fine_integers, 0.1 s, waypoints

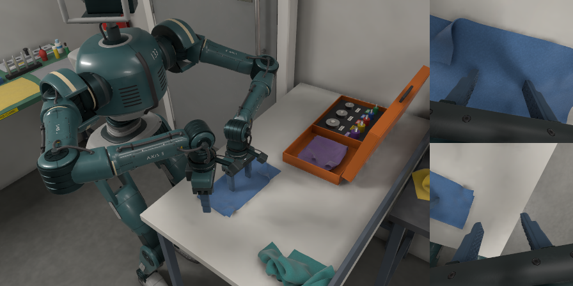R 474 -130 165, 0 1 -100, 56 -83 0, 60. L 406 86 17, 0 1 -100, -7 -100 -1, 70. Base. Camera 968 -587 879, -55 56 -62, 76 64 -9
47351,-12972,16496,-29995,-9163,-23,5967,40569,8591,1736,-31345,1097,42,7033,0,0,0

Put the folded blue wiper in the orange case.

47318,-12887,16446,-29982,-9205,-16,5967,40579,8593,1335,-31355,1127,19,7033,5,-10,2
